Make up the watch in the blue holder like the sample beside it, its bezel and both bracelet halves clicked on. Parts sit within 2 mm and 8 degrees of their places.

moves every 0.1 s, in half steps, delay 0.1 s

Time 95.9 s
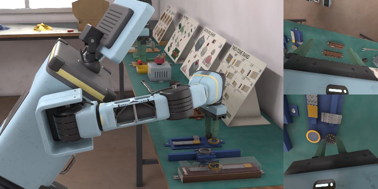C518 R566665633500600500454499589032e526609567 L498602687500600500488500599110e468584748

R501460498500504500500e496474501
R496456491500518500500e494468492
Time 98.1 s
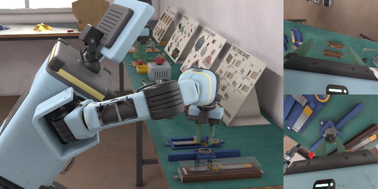C518 R553654591500600500592500461031e513592526 L498602687500600500488500599110e468584748

hold
R502508501
R502518501
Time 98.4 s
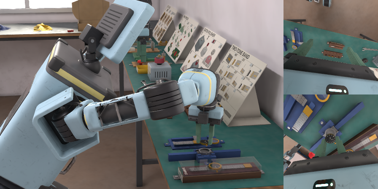C518 R553654591500600500592500461031e513592526 L498602687500600500488500599110e468584748

R501524502
R503524505
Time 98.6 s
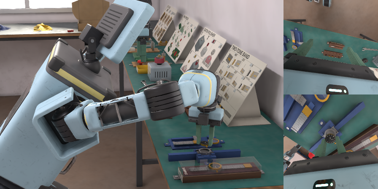C518 R553657591500600500592500461031e514594526 L498602687500600500488500599110e468584748

R501520504
R499516502
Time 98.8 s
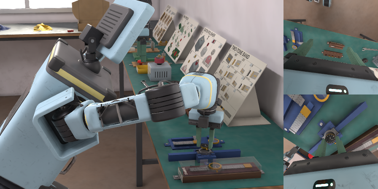C518 R554659592500600500592500461031e514594526 L498602687500600500488500599110e468584748

R500512500
R500508500
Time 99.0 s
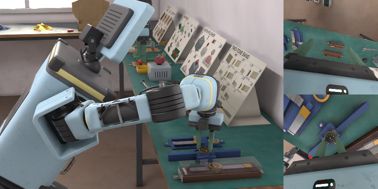C518 R554661592500600500592500461031e514595526 L498602687500600500488500599110e468584748

R500506500
R500506500
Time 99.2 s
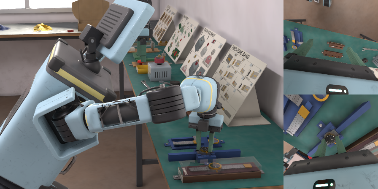C518 R554662592500600500592500461031e515596526 L498602687500600500488500599110e468584748

hold
hold
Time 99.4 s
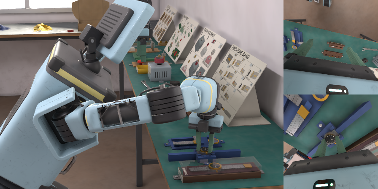C518 R554662592500600500592500461031e515596526 L498602687500600500488500599110e468584748

hold
R500500500500500500519
hold
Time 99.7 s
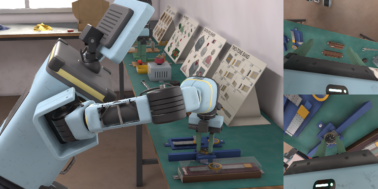C518 R554662592500600500592500461031e515596526 L498602687500600500488500599110e468584748

hold
hold
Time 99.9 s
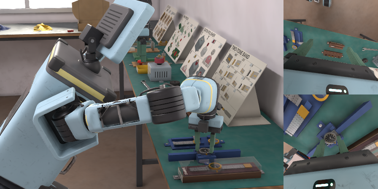C518 R554662592500600500592500461047e515596526 L498602687500600500488500599110e468584748

R499490502500498500500
R501476504500496500500
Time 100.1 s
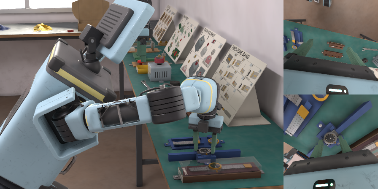C518 R554662592500600500592500461050e515596526 L498602687500600500488500599110e468584748

R507472512500484500500
R512482524500466500500
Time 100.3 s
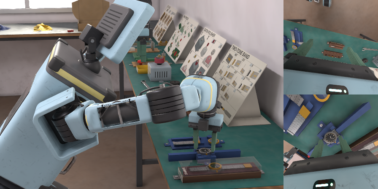C518 R554660592500600500593500463050e515595526 L498602687500600500488500599110e468584748

R518494540500446500500
R526500555500428500500e524508555
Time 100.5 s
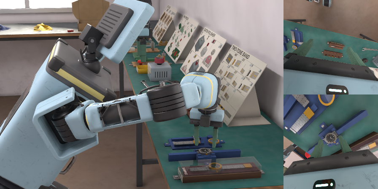C518 R555658595500600500597500474050e516595529 L498602687500600500488500599110e468584748

R530504562500416500500e526512563
R531504567500410500500e524514569
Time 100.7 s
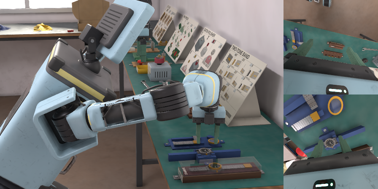C518 R558658600500600500600500500050e518596535 L498602687500600500488500599110e468584748

R529504566500410500500
R528502562501416498500
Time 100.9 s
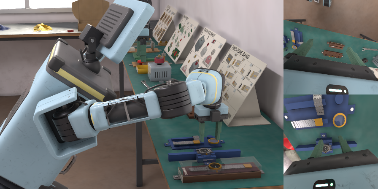C518 R561658608500600500594500533050e521598542 L498602687500600500488500599110e468584748

R523504550501430498500
R517504536502450499500
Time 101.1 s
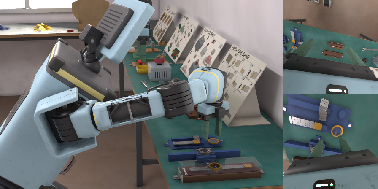C518 R564658615500600499579500561050e523600549 L498602687500600500488500599110e468584748

R511500522502470501500
R504500507500488500500
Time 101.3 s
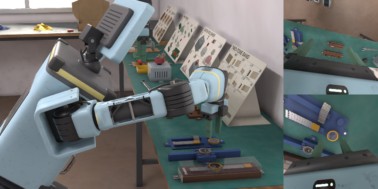C518 R566659619500600500566500575050e524602554 L498602687500600500488500599110e468584748

hold
R500500500
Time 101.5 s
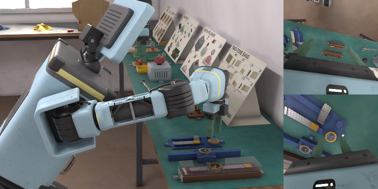C518 R566659620500600500561500579050e524602555 L498602687500600500488500599110e468584748

hold
R502508501
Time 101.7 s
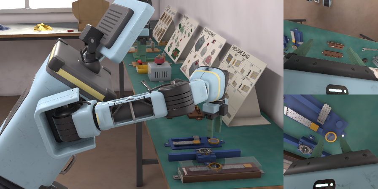C518 R566659620500600500561500579050e524602555 L498602687500600500488500599110e468584748

R502524501
R501532498
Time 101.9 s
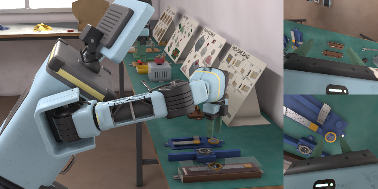C518 R566660620500600500562500579050e524602555 L498602687500600500488500599110e468584748

R501530498
R500520500
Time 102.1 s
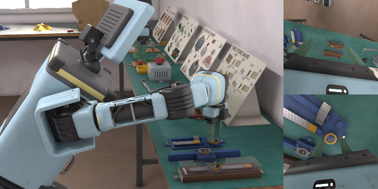C518 R567664620500600500562500579050e525604555 L498602687500600500488500599110e468584748

hold
hold
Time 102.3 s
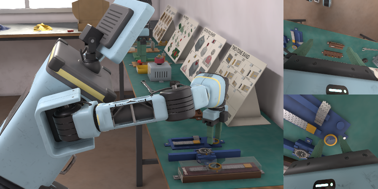C518 R567666620500600500562500579050e525605555 L498602687500600500488500599110e468584748

R500500500
hold
R500500500500500500460
R500500500500500500460
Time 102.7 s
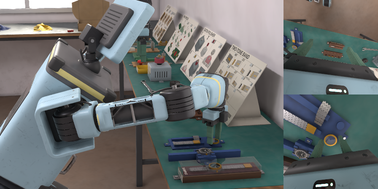C518 R567666620500600500562500579050e525605555 L498602687500600500488500599110e468584748

R500500500500500500460
R500500500500500500490
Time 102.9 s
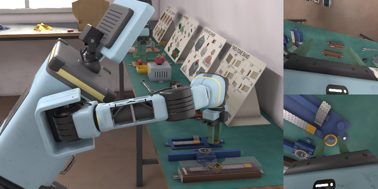C518 R567666620500600500562500579040e525605555 L498602687500600500488500599110e468584748

R500488500500500500490
R499468498500500500490
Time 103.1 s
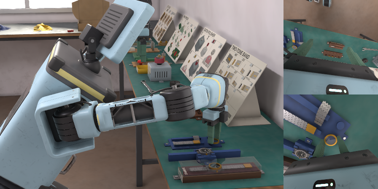C518 R567666620500600500562500579040e525605555 L498602687500600500488500599110e468584748

R495456488
R490460470
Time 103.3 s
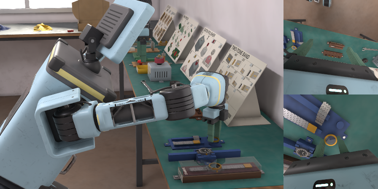C518 R567662620500600500562500579040e525604555 L498602687500600500488500599110e468584748

R481470447e486478444
R475482425e479480419
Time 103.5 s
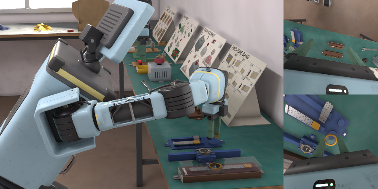C518 R565658617500600500562500579040e524602552 L498602687500600500488500599110e468584748

R470492413e475490410
R468496412e472494413
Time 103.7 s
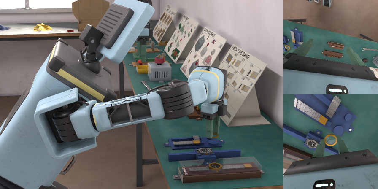C518 R563656609501600500562499579040e522599543 L498602687500600500488500599110e468584748

R473496426
R481496447
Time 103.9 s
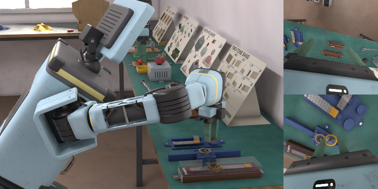C518 R559655599501600500562499579040e519599533 L498602686500600500488500599110e468584748

R488500468
R496500486
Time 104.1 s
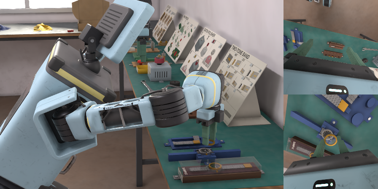C518 R557655593500600500562499579040e516599527 L498602686500600500488500599110e468584748

hold
hold
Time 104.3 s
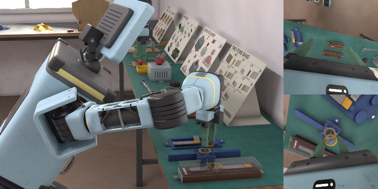C518 R557655591500600500562500579040e516599526 L498602687500600500488500599110e468584748

R494508507
R487516511
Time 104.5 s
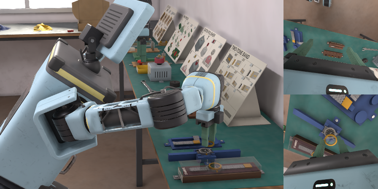C518 R556656592500600500562500579040e516599526 L498602687500600500488500599110e468584748

R487520511
R492522508
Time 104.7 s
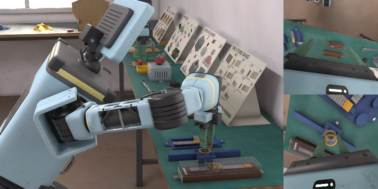C518 R555657593500600500562500579040e516600526 L498602687500600500488500599110e468584748

R497518503
R500514500
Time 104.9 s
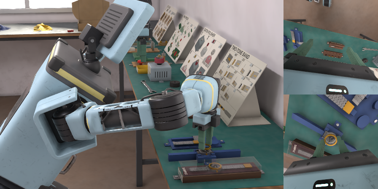C518 R554660593500600500562500579040e516600526 L498602687500600500488500599110e468584748

R500510500
R500508500
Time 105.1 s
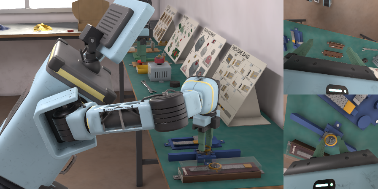C518 R554661593500600500562500579040e516601526 L498602687500600500488500599110e468584748

hold
hold
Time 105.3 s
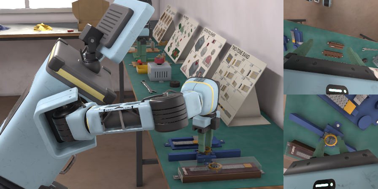C518 R554661593500600500562500579040e517602526 L498602687500600500488500599110e468584748

hold
R498500499500500500510
R498500499500500500507
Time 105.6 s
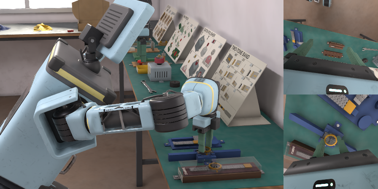C518 R554661593500600500562500579040e517602526 L498602687500600500488500599110e468584748

R500500500
hold
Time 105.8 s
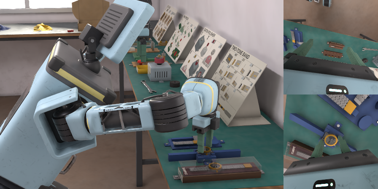C518 R554661593500600500562500579047e517602526 L498602687500600500488500599110e468584748

R500496500
R500492500
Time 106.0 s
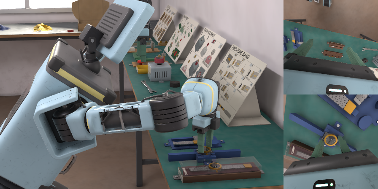C518 R554661593500600500562500579047e517602526 L498602687500600500488500599110e468584748

R502490501
hold
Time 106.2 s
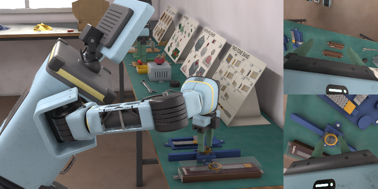C518 R554660593500600500562500579047e516601526 L498602687500600500488500599110e468584748

hold
hold
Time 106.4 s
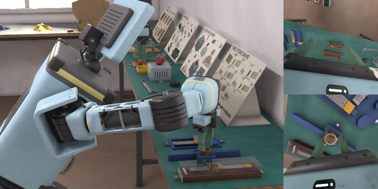C518 R554660593500600500562500579047e516601526 L498602687500600500488500599110e468584748

R500500500500500500485
hold
hold
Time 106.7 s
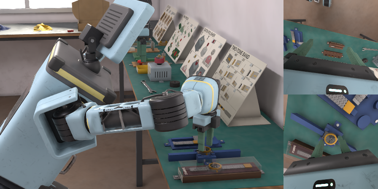C518 R554660593500600500562500579041e516601526 L498602687500600500488500599110e468584748

hold
R500506500
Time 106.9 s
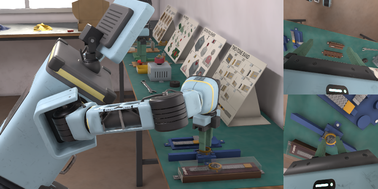C518 R554660593500600500562500579032e516601526 L498602687500600500488500599110e468584748

R500514500
R498522499
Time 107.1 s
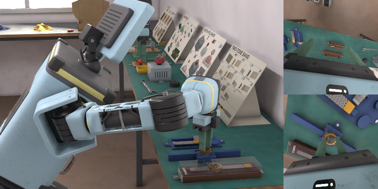C518 R555660593500600500562500579032e516601526 L498602687500600500488500599110e468584748

R498526499
R498532499
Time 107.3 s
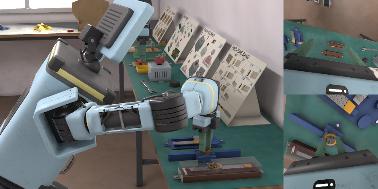C518 R555661593501600500562499579032e517602526 L498601687500600500488500599110e468584748

hold
hold
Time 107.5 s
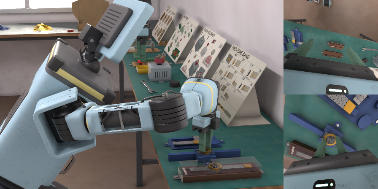C518 R555661593501600500562499579032e517602526 L497601687500600500488500599110e468584748

R498508499
R495488503499496502500e498490501
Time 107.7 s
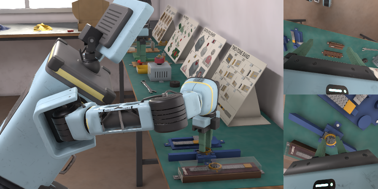C518 R555661593501600500562499579032e517602526 L497602687500600500488500599110e468584748

R486476513500486500500e499482510
R474474528500472500500e502484515
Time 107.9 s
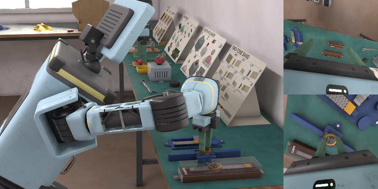C518 R554660594500600500560500580032e517601526 L498602687500600500488500599110e468584748

R456490548502452501500e507492521
R441502564502436501500
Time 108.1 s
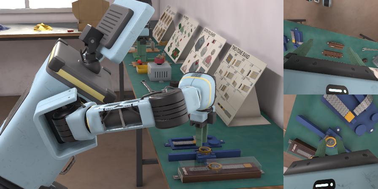C518 R550657598501600500549500587032e517600528 L498601687500600500488500599110e468584748

R434508573500428500500
R434508573500430500500
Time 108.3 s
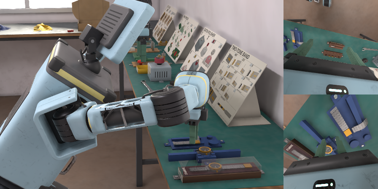C518 R543658605501600500525500597032e518599531 L498602687500600500488500599110e468584748

R447506556500446500500
R465502536500464500500
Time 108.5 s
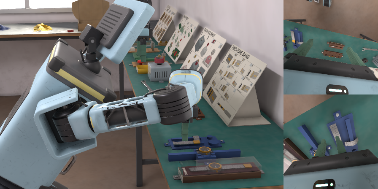C518 R536659613501600500500500600032e520600536 L498602687500600500488500599110e468584748

R483502518501480502500e503496518
hold
